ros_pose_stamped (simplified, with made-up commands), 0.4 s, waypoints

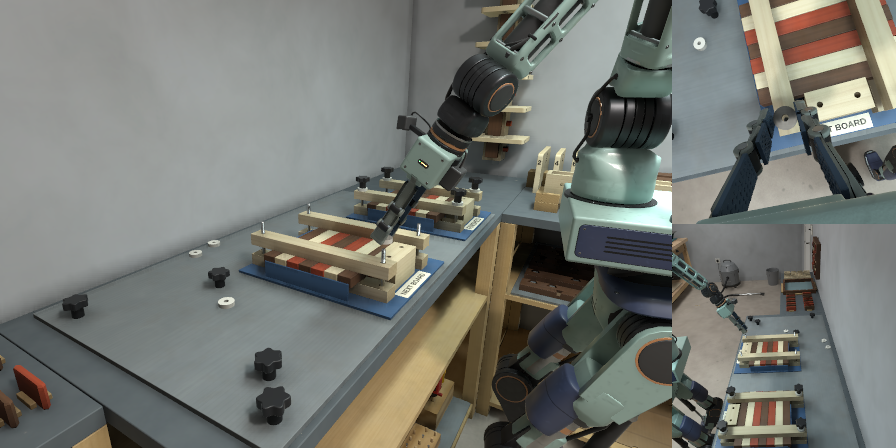R 390 239 155, 50 -8 -86, -14 -99 0, 29. Base. Camera 182 914 401, 39 -86 -32, -91 -41 0
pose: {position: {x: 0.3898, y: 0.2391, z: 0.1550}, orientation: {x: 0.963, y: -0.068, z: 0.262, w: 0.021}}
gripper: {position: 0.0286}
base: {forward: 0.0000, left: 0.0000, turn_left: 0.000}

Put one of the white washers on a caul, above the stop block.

pose: {position: {x: 0.3898, y: 0.2396, z: 0.1488}, orientation: {x: 0.963, y: -0.068, z: 0.260, w: 0.019}}
gripper: {position: 0.0000}
